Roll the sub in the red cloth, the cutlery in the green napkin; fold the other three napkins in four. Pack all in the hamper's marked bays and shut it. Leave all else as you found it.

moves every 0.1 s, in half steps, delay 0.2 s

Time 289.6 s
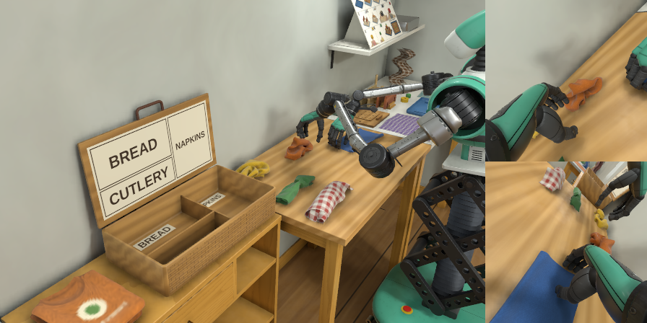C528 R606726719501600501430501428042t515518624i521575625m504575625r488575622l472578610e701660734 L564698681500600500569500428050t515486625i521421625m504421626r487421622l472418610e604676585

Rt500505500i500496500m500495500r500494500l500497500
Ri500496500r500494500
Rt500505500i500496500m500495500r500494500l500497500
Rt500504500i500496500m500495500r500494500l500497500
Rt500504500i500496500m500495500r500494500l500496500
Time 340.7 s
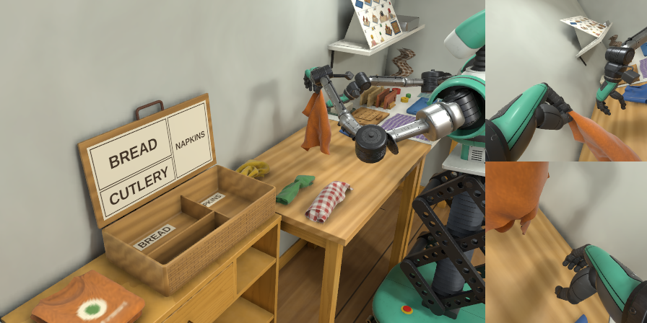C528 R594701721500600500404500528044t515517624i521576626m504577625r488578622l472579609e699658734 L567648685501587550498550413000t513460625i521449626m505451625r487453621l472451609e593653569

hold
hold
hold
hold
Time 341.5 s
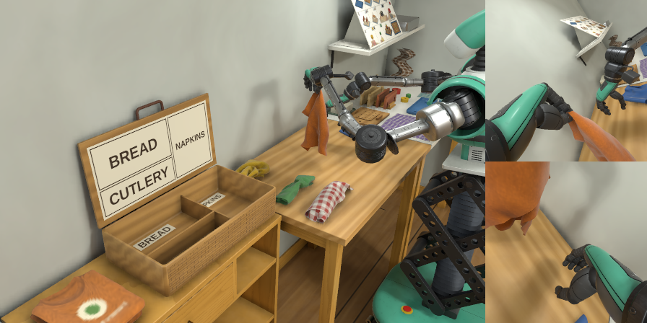C528 R594701722500600500404500528044t515517624i521576626m504577625r488578622l472579609e699658734 L567648685501587550498550413000t513460625i521449626m505451625r487453621l472451609e593653569

hold
hold
hold
R534496520500496500500e536490519 L527496536
R567492541500492500500e573484533 L551494572500502500500
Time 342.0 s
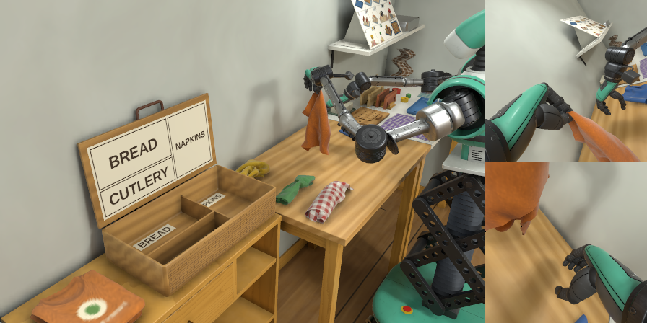C528 R594701722500600500404500528044t515517624i521576626m504577625r488578622l472579609e699658734 L567648685501587550498550413000t513460625i521449626m505451625r487453621l472451609e593653569

R586490552500492500500 L563490590500504502500
R584490550500490500500 L558490584500504502500e495492563
R577492544500490500500 L551494572e498492558
R569490541500490500500 L547494565502502500500e500494556
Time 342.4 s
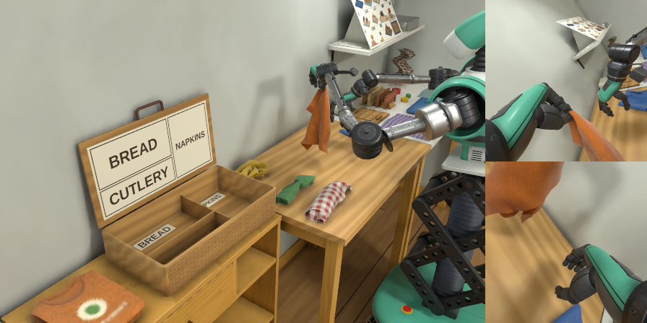C528 R607699729500600500403499523044t515517624i521577626m504577625r488578622l472579609e716655740 L577647699502587550496550413000t513460625i521449626m505451625r487453621l472451609e591653582

R565492537500492498500 L542494559502502500500
R561496536500492498500 L538496555500504500500
R555492534498492500500 L534494550
R550494530498490500500 L529498544502502500500
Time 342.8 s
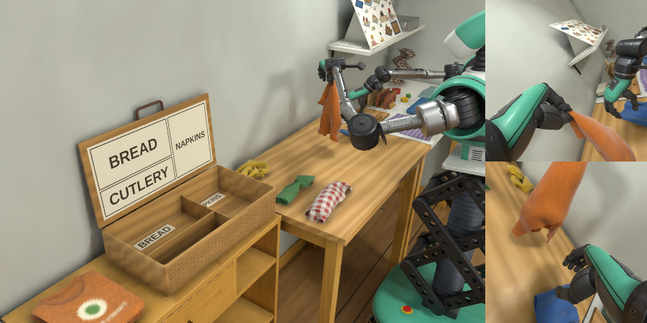C528 R623697738500600501401499516044t515517624i521577626m504577625r488578622l472579609e731650742 L587646714503587550495550413000t513460625i521449626m505451625r487453621l472451609e592651593

R544494527500490500500 L525498536502502500500
R538496521500492498500 L520498529
R531498518500492498500 L516498523500504500500
R525498514500492500500 L513500519
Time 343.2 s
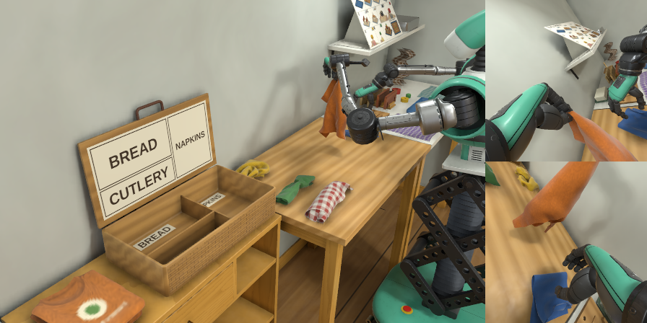C528 R632696744499600500400499509044t515517624i521577626m504577625r488578622l472579609e740646742 L593646722504587550493550414000t513459625i521449626m505451625r487453621l472451609e593651600

R517496511500490500500 L509500513
R510498505500492500500 L504500506500502500500
R504498502500494500500 L500506498
L495516492498502500500
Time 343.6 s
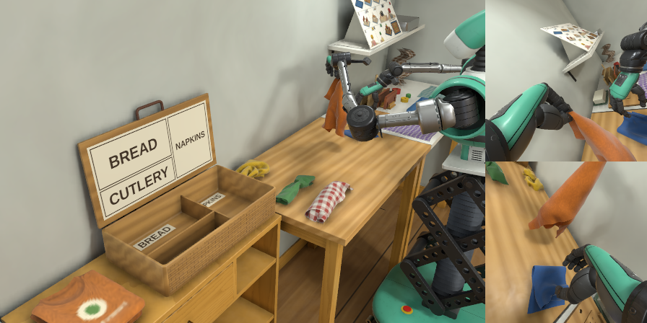C528 R636696746499600500400499503044t515517624i521577626m504577625r488578622l472579609e744645741 L595646725505587549491550414000t513459625i521449626m505451625r487453621l472451609e594650603

L489530485
L484542479498500500500
L482548475496500500500
L482548473
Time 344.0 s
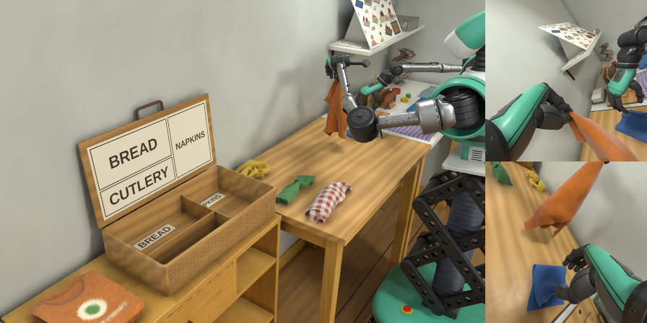C528 R636696746499600500400499502044t515517624i521577626m504577625r488578622l472579609e744645741 L593652722505587548491549413000t513459625i521449626m505450625r487453621l472451609e594653600

L480548471496500500500
R500500500500496500500 L476548468496502500500e499514464
R500500498 L471550462
R498500496500496500500 L467552454498502500500
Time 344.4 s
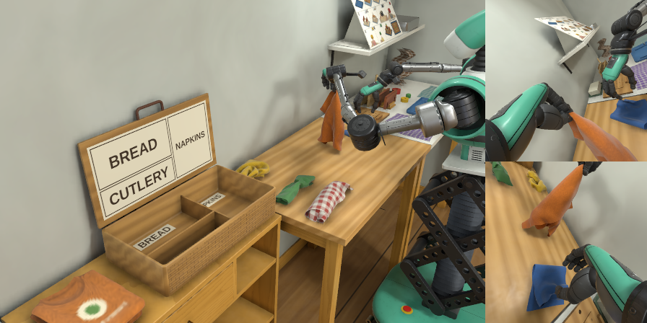C528 R636696746500600500400500501044t515517624i521577626m504577625r488578622l472579609e744645741 L589661717505589546490546412000t513459625i521449626m505450625r487453621l472451609e594657594

R498500494500494500500 L464552450496502500500
R498498496500494500500 L462552447
R498498496500496500500 L460554447496502500500
R496498494500496500500 L460554447
